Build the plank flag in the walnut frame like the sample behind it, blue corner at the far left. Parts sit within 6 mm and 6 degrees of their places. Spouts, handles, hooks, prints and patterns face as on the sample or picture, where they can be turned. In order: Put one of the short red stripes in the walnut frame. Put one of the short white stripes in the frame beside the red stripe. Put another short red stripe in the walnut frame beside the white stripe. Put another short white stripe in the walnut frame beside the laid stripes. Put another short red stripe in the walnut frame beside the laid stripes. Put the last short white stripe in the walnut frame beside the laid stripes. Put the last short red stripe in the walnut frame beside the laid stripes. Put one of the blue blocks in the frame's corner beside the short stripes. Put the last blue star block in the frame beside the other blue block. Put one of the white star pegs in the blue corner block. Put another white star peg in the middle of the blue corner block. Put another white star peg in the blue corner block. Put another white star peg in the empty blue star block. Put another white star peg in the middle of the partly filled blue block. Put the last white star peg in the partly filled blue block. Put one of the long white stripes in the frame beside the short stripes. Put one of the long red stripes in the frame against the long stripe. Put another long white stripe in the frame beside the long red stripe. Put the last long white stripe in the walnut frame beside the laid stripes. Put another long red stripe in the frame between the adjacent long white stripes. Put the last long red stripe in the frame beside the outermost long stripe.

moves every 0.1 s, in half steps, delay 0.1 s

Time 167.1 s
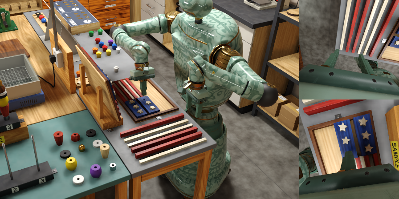C535 R500761636509595471411494455000e465716717 L551736570500600499455501589060e619703556

R481500516503502501500
R458502533505508502500
R432502553507514501500
R417502567509518500500e489498570
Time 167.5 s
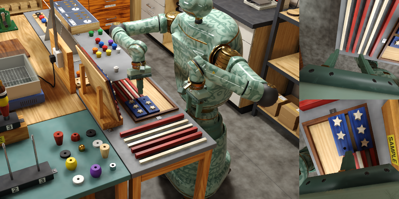C535 R494761641507596473409495459000e464715721 L551736570500600499455501589060e619703556

R410504572512518501500
R409506573512518503500
R408504571512520503500
R407502569512520501500
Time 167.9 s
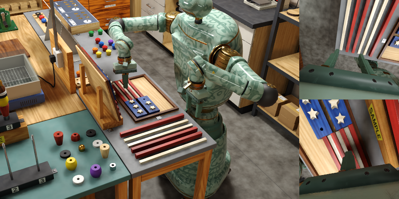C535 R474762656503598480404497471000e462714736 L551736570500600499455501589060e619703556

R408502567512520501500
R405504566512522501500
R404504564513524500500
R402504560515524499500
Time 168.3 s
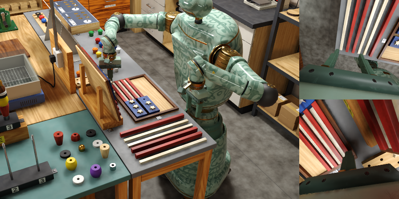C535 R454763670500599487401499487000e462712747 L551736570500600499455501589060e619703556

R402504558515524499500
R405504557513524500500
R428510544509518500500
R456514528507510501500
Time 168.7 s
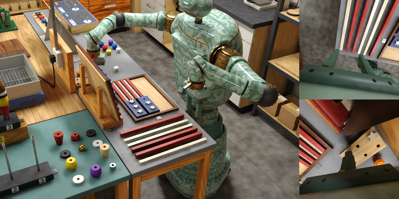C535 R433764682500600497400500504000e463710749 L551736570500600499455501589060e619703556

R477512513505506502500
R489506505
R496502502
hold
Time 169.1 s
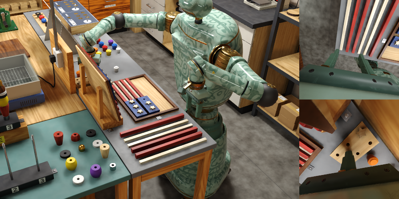C535 R428766685500600500400500508000e463711748 L551736570500600499455501589060e619703556

R500500500
hold
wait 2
R501504502
R501510502
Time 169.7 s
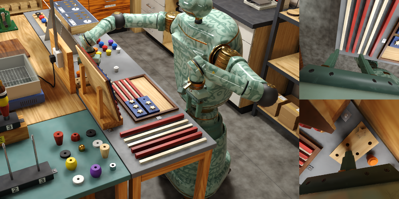C535 R428766685500600500400500508000e463711748 L551736570500600499455501589060e619703556

R500514500
R500512500
R500508500
R501504502
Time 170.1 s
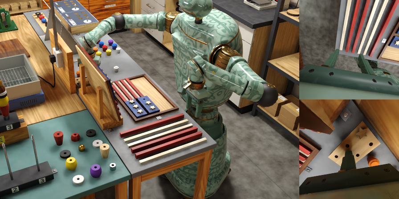C535 R428768685500600500400500508000e463713748 L551736570500600499455501589060e619703556

R506504508
R514504515
R522504523
R523504525
